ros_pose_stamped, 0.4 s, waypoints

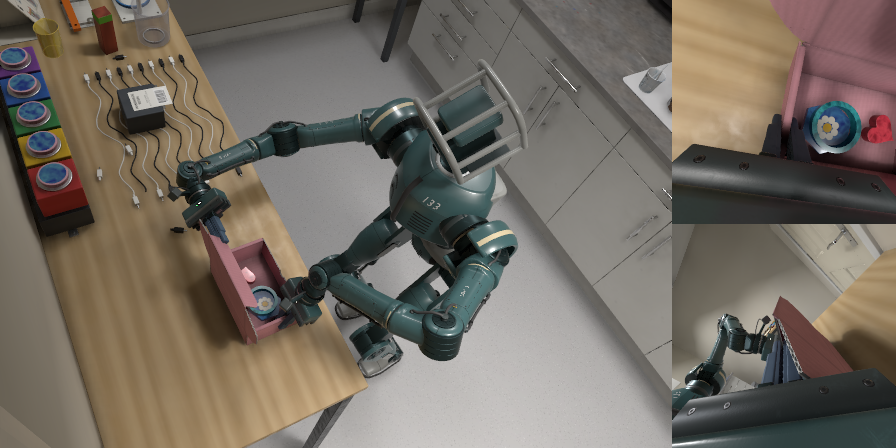R 606 -90 179, -4 100 0, 80 3 -60, 2. L 528 117 51, 45 1 -90, 2 -100 0, 9. Base. Camera 871 579 1415, -37 -41 -83, -88 45 17
right_pose: {position: {x: 0.6065, y: -0.0901, z: 0.1786}, orientation: {x: -0.628, y: -0.327, z: -0.304, w: 0.637}}
right_gripper: {position: 0.0020}
left_pose: {position: {x: 0.5284, y: 0.1166, z: 0.0509}, orientation: {x: -0.973, y: -0.011, z: -0.229, w: 0.002}}
left_gripper: {position: 0.0090}
base: {forward: 0.0000, left: 0.0000, turn_left: 0.000}

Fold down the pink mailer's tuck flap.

right_pose: {position: {x: 0.6073, y: -0.0911, z: 0.1798}, orientation: {x: -0.623, y: -0.337, z: -0.314, w: 0.632}}
right_gripper: {position: 0.0004}
left_pose: {position: {x: 0.5276, y: 0.1176, z: 0.0506}, orientation: {x: -0.974, y: -0.010, z: -0.227, w: 0.003}}
left_gripper: {position: 0.0000}
base: {forward: 0.0003, left: -0.0002, turn_left: 0.000}
